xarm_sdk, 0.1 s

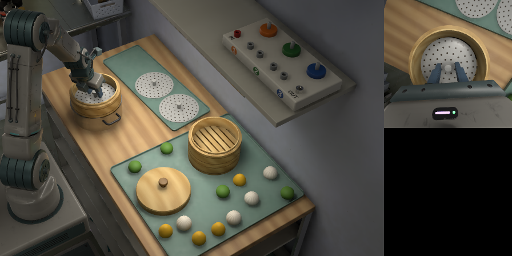R 410 331 113, 26 17 -95, 54 -84 -1, 34. Base. Camera -55 -1014 1442, 37 56 -74, 85 -53 2
arm.set_servo_cartesian([410.0, 330.8, 113.0, -179.6, -18.3, 32.3])
arm.set_gripper_position(266)
base.move(0.0, 0.0, 0.0)

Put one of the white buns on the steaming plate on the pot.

arm.set_servo_cartesian([411.2, 319.7, 141.8, -179.6, -18.3, 32.3])
